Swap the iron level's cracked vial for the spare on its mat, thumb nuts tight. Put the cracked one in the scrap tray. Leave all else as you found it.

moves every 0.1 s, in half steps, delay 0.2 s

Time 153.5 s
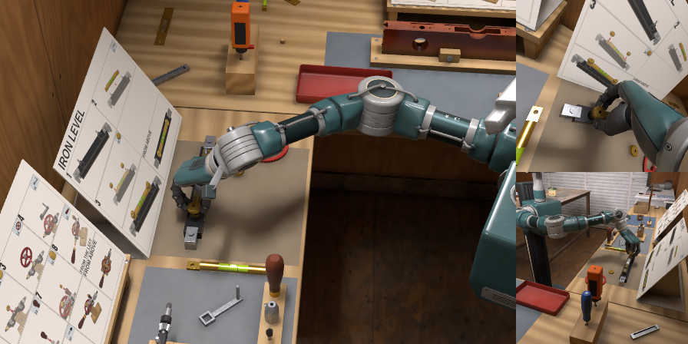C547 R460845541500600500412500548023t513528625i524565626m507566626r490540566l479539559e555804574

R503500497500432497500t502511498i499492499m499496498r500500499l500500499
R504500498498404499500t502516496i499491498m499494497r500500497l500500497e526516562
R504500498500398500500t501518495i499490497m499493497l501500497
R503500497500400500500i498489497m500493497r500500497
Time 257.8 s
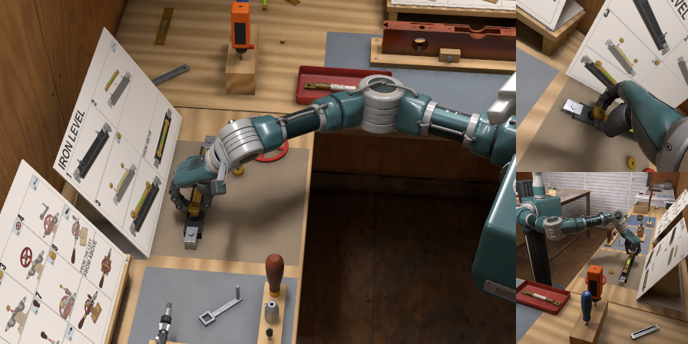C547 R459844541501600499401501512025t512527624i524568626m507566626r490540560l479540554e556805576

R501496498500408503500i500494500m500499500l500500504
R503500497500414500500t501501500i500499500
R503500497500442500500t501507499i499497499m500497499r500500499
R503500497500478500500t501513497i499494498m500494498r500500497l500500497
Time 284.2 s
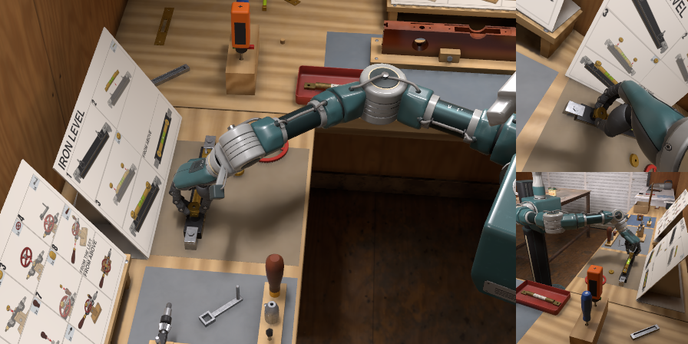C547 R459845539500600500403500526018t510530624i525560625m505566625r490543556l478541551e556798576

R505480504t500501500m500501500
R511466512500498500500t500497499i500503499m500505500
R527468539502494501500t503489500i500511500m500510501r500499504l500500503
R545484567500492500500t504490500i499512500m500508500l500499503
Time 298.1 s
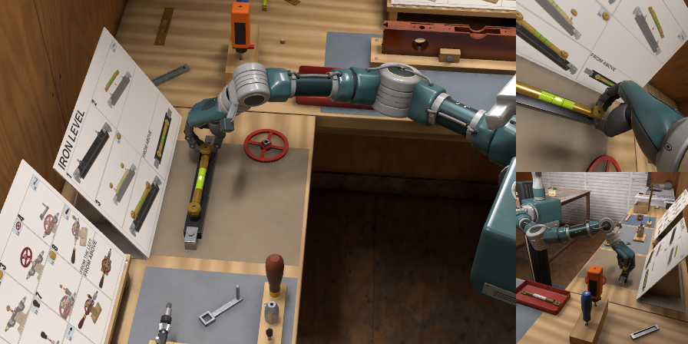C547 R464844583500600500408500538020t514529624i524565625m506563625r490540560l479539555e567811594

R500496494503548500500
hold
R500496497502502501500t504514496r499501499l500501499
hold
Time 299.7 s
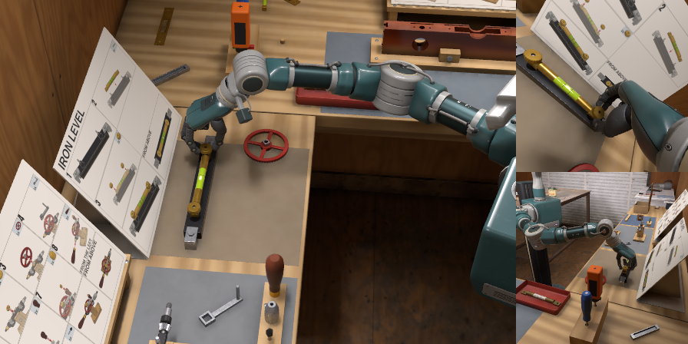C547 R463844583501600500401501485024t515527624i524566625m506565625r490540566l479539559e568810595

R503500500500526500500t501514497i499495499m500494498l501500497
R501500498500566500500r500500497
R503498497502592501500t501513497i499495499m499493498r500500497l501501497e507504511
R501498498502600501500t501514496i499494498m499492497
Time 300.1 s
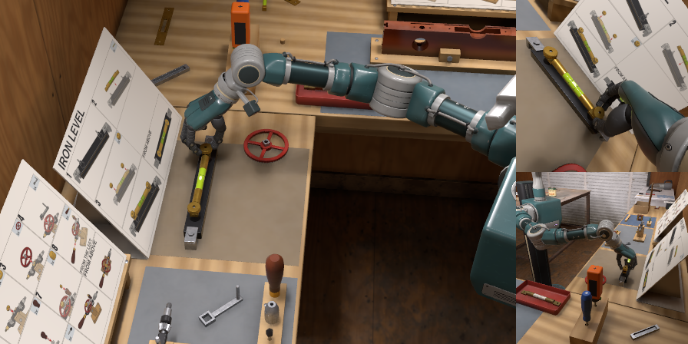C547 R463844583501600500402500479021t515529624i523565625m507564625r490540563l479539557e567811593

R500500497500604500500i499493498r500500497l500500498
R500500497500614500500t501515496i499492498m500491497r500501497l500500498
R500498497500614500500t500511497i500495499m500494498r500500498
R500498497502582501500t500503500i500499500m500499500r500500501l500500501
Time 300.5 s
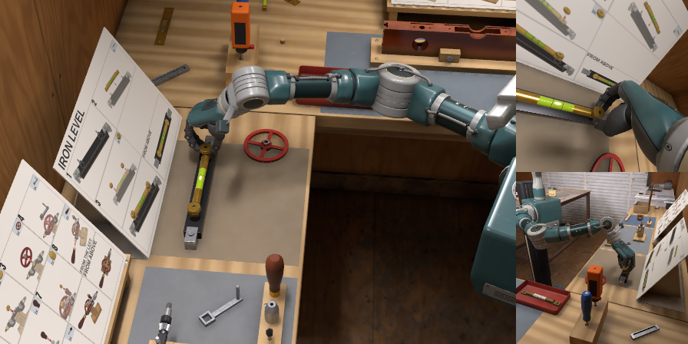C547 R463844583500600500411500546021t515529624i523565625m506564625r490540560l479540554e567810593

R501498498502532501500t501500500i500501500m500501500
R503500500500462500500t501500500i500502500m500502500
R503500500500410497500t501499500i500503500m500502500r500500501e543512560
R503500500501388498500t501499500i500503500m500503500
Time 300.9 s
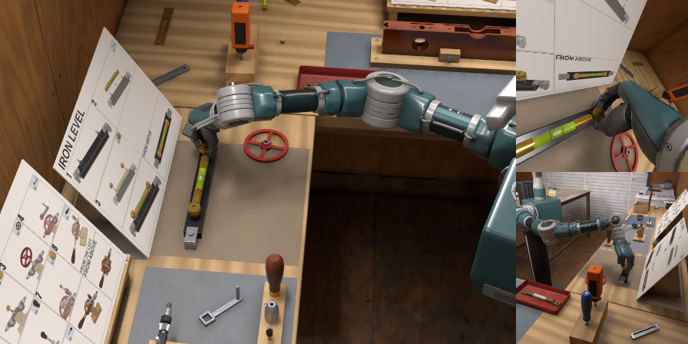C547 R463843583500600501439499579024t515526625i523565625m506565625r490540560l479540555e560808583

R501496498500388500500t500503500i500500501m500499500r500500505l500500504e535508543
R500498494499394502500t500507500i500496501m500495500r500500505l500500505e517502523
R500498494499400502500i500495500
R501498496499408502500t500501500i500498500m500494500
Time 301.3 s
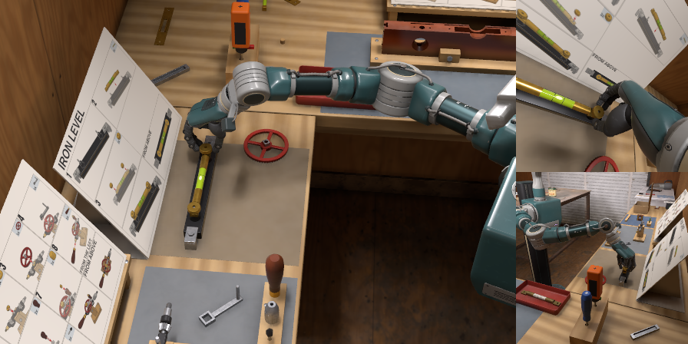C547 R464844583501600501402501517025t515527625i523568626m506566625r490540564l478539557e567810594

R501498496499438502500t500507498i500495499m500498499l501500500
R501498496499478502500t500513496i499492498m500495497r500500497l501500498
R504498495500530500500t500519494i499490497m500494496
R503498497500570500500r500500497l501500497
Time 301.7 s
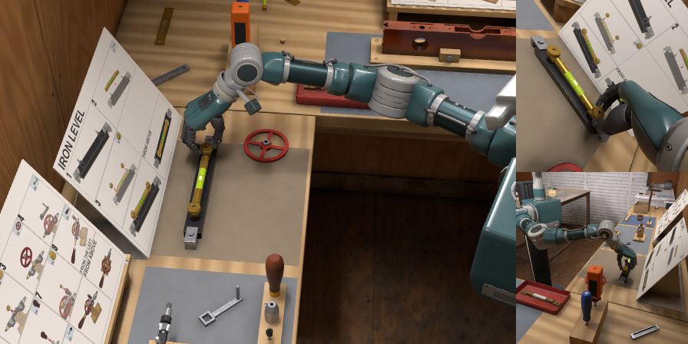C547 R463844583500600500406500466021t516528625i524566626m506563626r490540566l479539560e566810592

R503498497500592500500t502517495m500493497r500500497e506502508
R500498497499600502500r500500497l500500498
R500498497499606502500t504516495r500500497l500500498
R500498497500616500500
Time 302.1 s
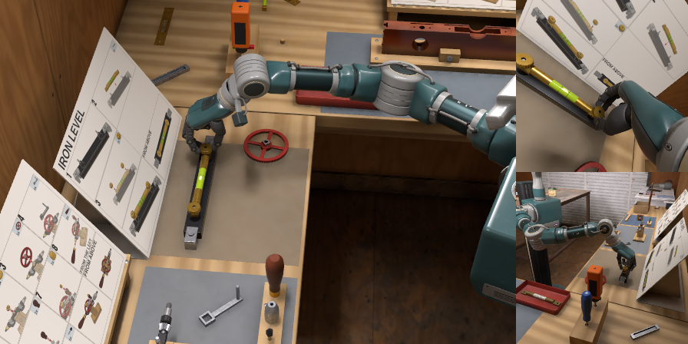C547 R464844583501600500401501512020t513530625i524565626m507564625r490540562l479540556e568811595

R500498497502612501500t503511497i499494498m499495498
R500496497503578500500t500503500i500499500m500499500r500500501l500500501
R500496497503526500500t499500500i500501500m500501500
R501498498501456498500t501500500i500502500m500502500e517500530
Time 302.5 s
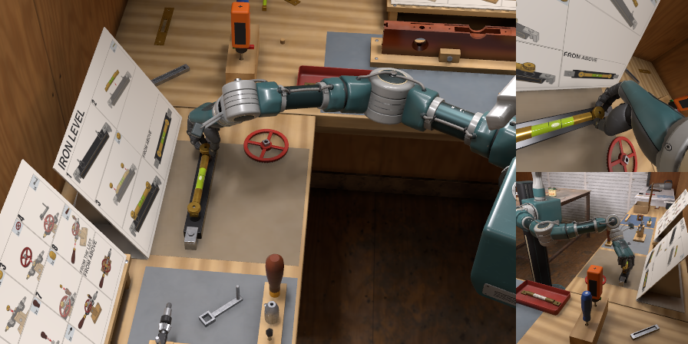C547 R463844583499600500436500577020t513529625i524564625m506563625r490540560l479540555e562808587

R501500498498406499500t501499500i500503500m500503500
R503498500500386500500t501499500i500504500m500503500
R501498498500388500500t501504499i499497500m500498500r500500505l500499504e532510540
R503498497500396500500i499494500m500495500e514500520
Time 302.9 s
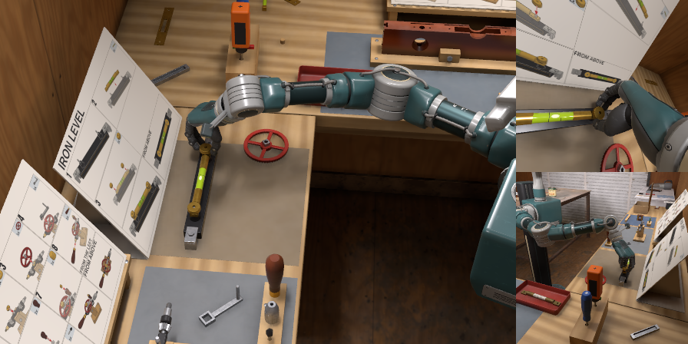C547 R463844583501600500414501551026t514526625i524567626m506566625r490540561l479540555e564808590

R501496496499402502500t501503500m500495500l500500503
R501498496499412502500i500497499m500500499
R501498496499442502500t500508498i499495498m500497498l500500499
R503500497499482502500t501515496i499492498m500495498r500500497l501500497
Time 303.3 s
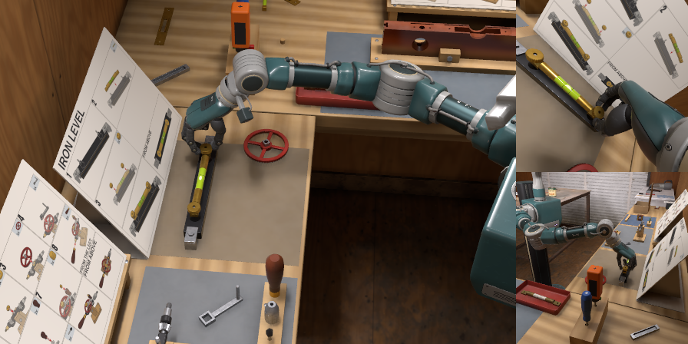C547 R463844583500600500401500483022t515528625i524566626m506564626r490540565l479539559e568810595

R503498497500534500500t501518494i499491497m500493497
R503498497500572500500r500500497l501501497
R503498497500594500500i498491497m500492497r500500497e505500507
R501498498499600502500l500500498
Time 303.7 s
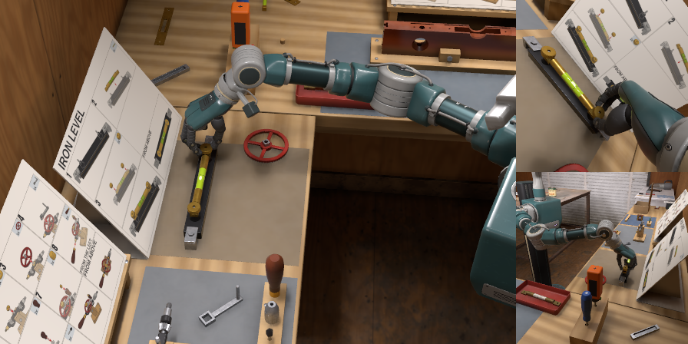C547 R463844583501600500402501482020t514530624i525564625m506564625r491540563l479539557e567811594

R500498497500606500500t503516496r500500497l500500498
R500498497500616500500
R500498497502606501500t503517495r500501497l500501498
R500496497502566501500
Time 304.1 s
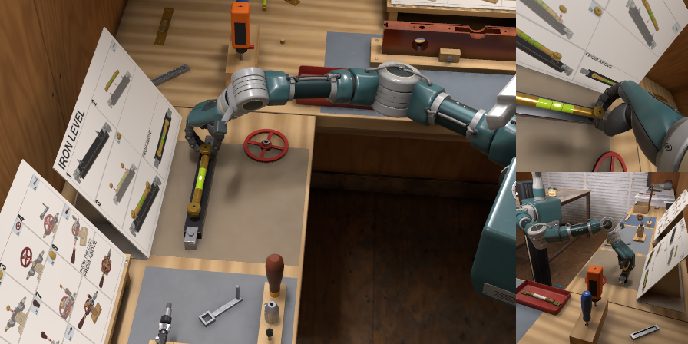C547 R463844583500600500413501549020t514529624i524564625m507563625r491540560l479540554e566810593

hold
Rt504518495i499492498r499501499l500501499
hold
R501498498t504515496i499493498m499494498
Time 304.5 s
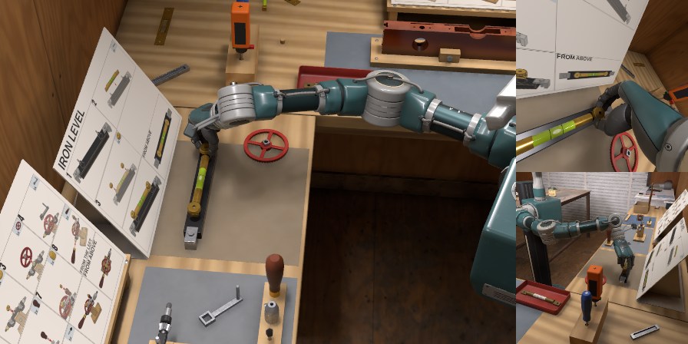C547 R463844583500600500439500579020t513529625i524564625m507563625r491541557l479541552e560808584

R501498498500506500500t501506498i499497499m500498499
R501498498500510500500t500499500i499500500m500501500r501499500l500499501
R501498498500472500500i500501500
R501498498500420500500t500499500i500502500m500502500e539506559
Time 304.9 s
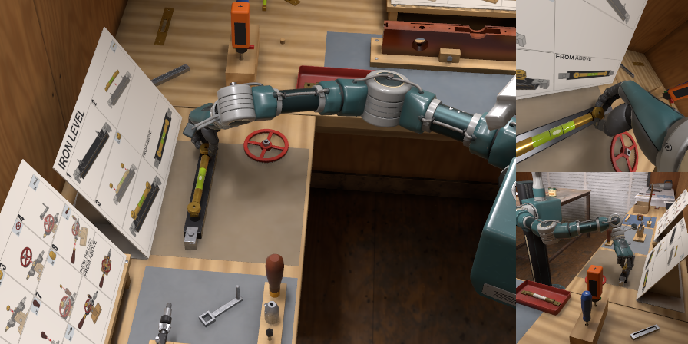C547 R463844583500600500441500581021t513528625i525564625m506563625r490541557l478541552e560807583

R503500500500390500500t500498500i500503500m500502500
R504498498500388500500t500496500i500505500m500504500r500500501e537510550
R501500496500392500500t502503500i499495500m500496500r499500509l501499507
R500498494500398500500t502503500i499494500m500495500
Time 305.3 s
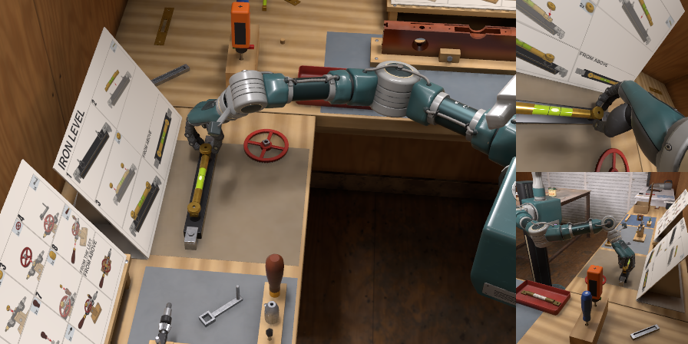C547 R464844583500600500409500540026t513525625i524567625m506566625r491540557l478540553e566808592

R500498497499404502500t501503500i500497500
R502500494499428502500t501505499i500497499m500499499
R502500494499464502500t501511497i499494498m500497498r500500498l500500499
R504498493500514500500t501516495i498491497m500495497r500500497l500500497
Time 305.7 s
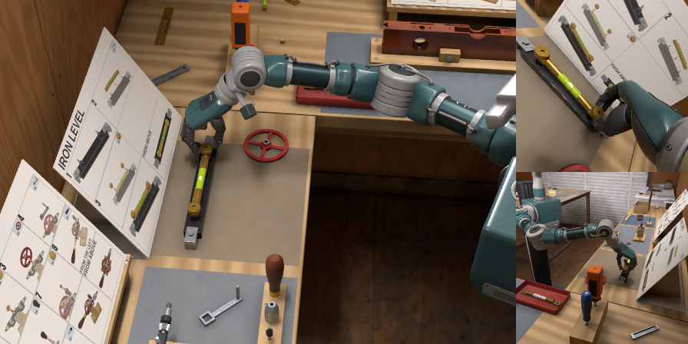C547 R463844584500600501403500474023t515527625i524566626m506563625r490540566l479539559e567811594

R504498495498558499500i499490497m500494497r500500497
R504498495500588500500t502515496r500500497l501501497
R501498496499600502500t504514496m499493497r500500497
R501498496499604502500r500500497l501501498
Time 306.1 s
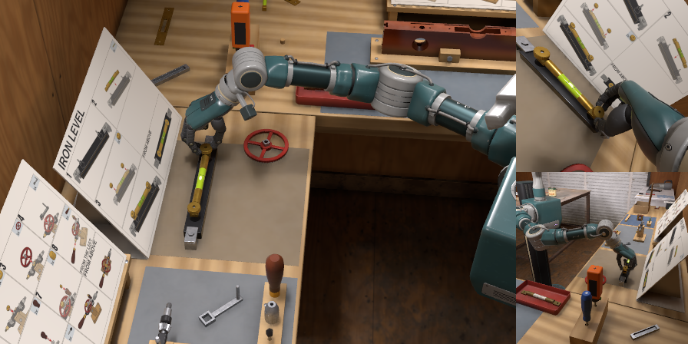C547 R463844583501600500401501490019t513530624i524565626m507564624r490540563l479539557e568811594

R500498494500612500500m499493498r500500497l500500498
R500498494500618500500t504512497i498493498m500495499
R500496494502592501500t501505499i499497499m500499499r500500501l500500501
R500498494502548501500t500500499i500501500m500501500
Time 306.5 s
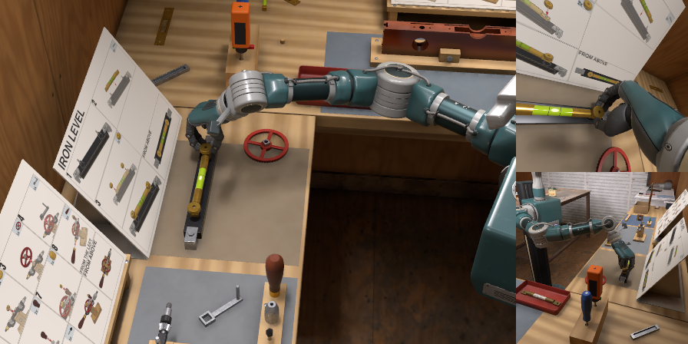C547 R464844583501600499420501559019t513530624i525564625m506562624r490540559l479540554e565809592

R500498497503476500500t500499500i501502500m500502500e508498515
R500498497501418498500t501499500i500502500m500502500
R503498500500390500500t501498500i500503500m500502500
R501498498500388500500t501497500i500504500m500503500e536510547
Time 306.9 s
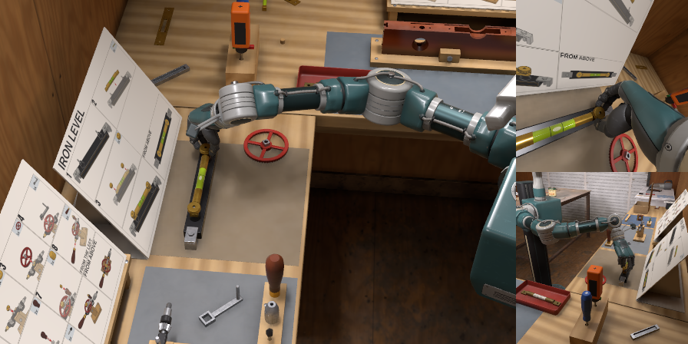C547 R463844583500600500429500570023t512527624i525566625m506565625r490540561l479540555e561807585

R501498498500394500500t502500500i499495500m501497501r500500505l500499505
R500496497499400502500t502500501i499495500
R500500497499406502500i499494500r500500504
R501500496499432502500t501503499i499497499m500500499
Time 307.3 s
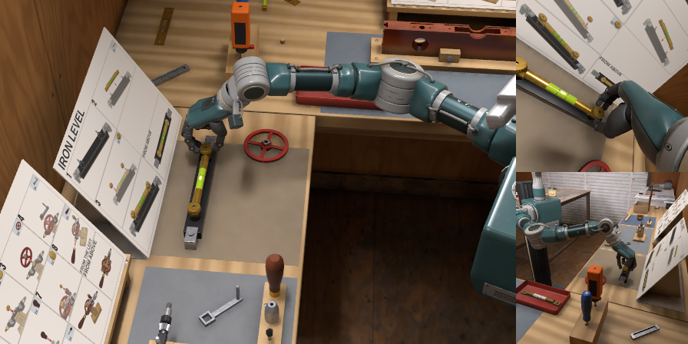C547 R464844583501600501400501503026t514526624i524567626m506565625r490540564l479540558e568809595

Rt501509498i499495498m500498498r500500499l500500498
R504498495500520500500t501514496i499493497m499495497r500500497
R503498497500564500500t502514497i499493498m499493498l501500497
R503498497500590500500t503514496i499492498r500500497e511514509
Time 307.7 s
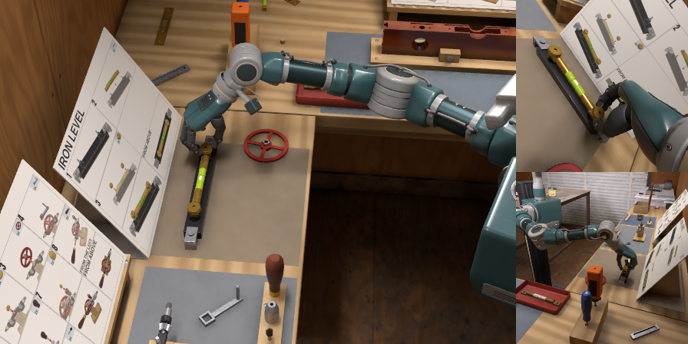C547 R463844583500600500406500467022t514528624i524565625m507564625r490540565l478539559e566810592

R503498497500602503500m500493498r500500497l501501498
R501498496499608502500r500500497l501500498
R501498496500618500500i498491498r500500497l500500498
R498498496500616500500t502509498i499494498m500496498l500500499
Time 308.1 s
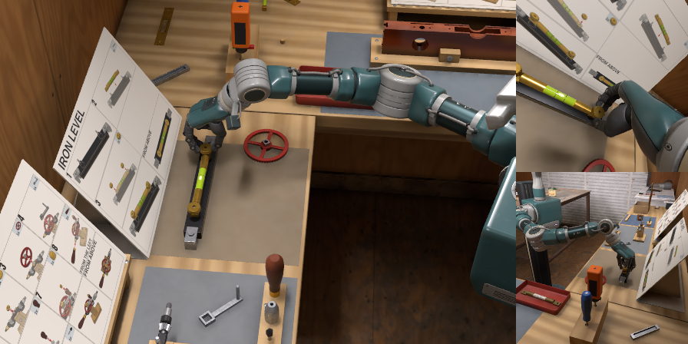C547 R464844583500600500404500527020t514529624i524565625m506563625r490540561l479540556e568812594

R498498496503584500500t500503500i500498500m500499500r500500501l500500501
R500498497503534500500t500501500i500501500m500501500
R501498498501464498500t501500500i500503500m500502500e516502524
R501498498500410500500t502499500i500503500m500502500
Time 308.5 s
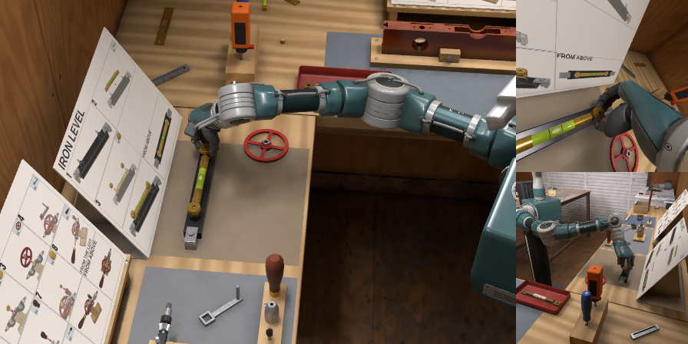C547 R463844583500600500440500580022t513527624i524564625m506563625r490540560l479540555e560809584

R503498500500388500500t501498500i500503500m500502500
R501498498502388501500t501502500i500499500m500500501r500500505l500499504e536510544
R501498496502394501500t501505500i500495500m500496500e521494525
R500496497500400500500
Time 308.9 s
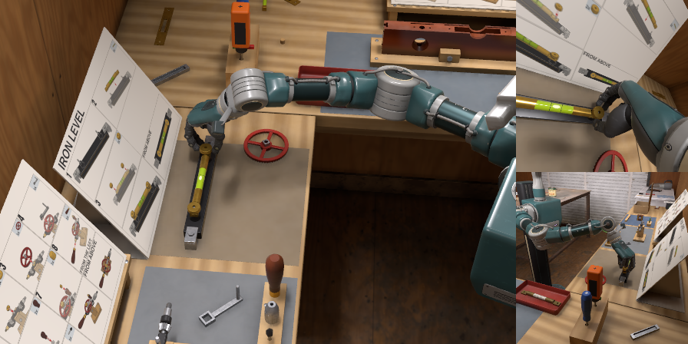C547 R464844583501600500406501535026t514526624i524568625m506566625r490540561l479540556e566811592

R500498497499410502500t501500500i499499500m500499500
R501500496499440502500t500505499i499495499m500498499
R504498495499480502500t501512497i499493498m500496498r500500497l501500498
R503498497500530500500t501517495i499492497m500494497
